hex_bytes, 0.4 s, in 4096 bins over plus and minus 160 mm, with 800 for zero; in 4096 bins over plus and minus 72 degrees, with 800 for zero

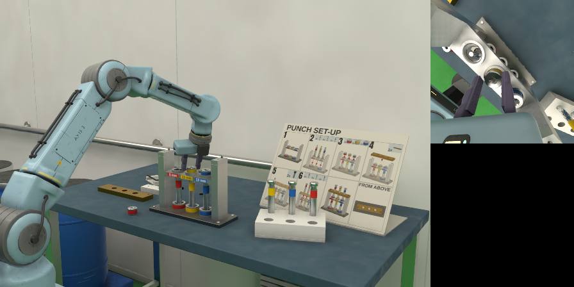R -60 336 1441, -15 94 32, 92 1 40, 35. Base. Camera 497, 0 18 98, 100 0 0

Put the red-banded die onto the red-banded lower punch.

9046DB68D7DA80186B82B800800800
